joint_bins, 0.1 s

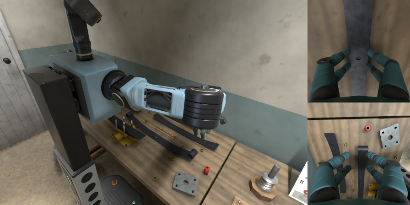R joints 17 103 -33 117 -86 71 21, 361 -432 208, 0 0 -100, -100 0 0, 38, tips 19 -27 131, 19 27 131, -19 27 131, -19 -27 131. L joints 77 51 -116 81 -94 54 30, 473 321 18, -1 0 -100, 100 -5 -1, 38, tips 18 27 131, 19 -27 131, -19 -27 131, -19 27 131. Torso joints 789. Base. Camera -244 -630 740, 65 56 -52, 66 -75 2

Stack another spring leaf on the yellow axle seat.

128 128 128 128 128 128 128 86 128 128 128 128 128 128 128 128 128 128 128 128 128 128 128 128 128 128 128 74 128 124 128 128 132 128 128 132 128 128 124 128 128 128 128 128
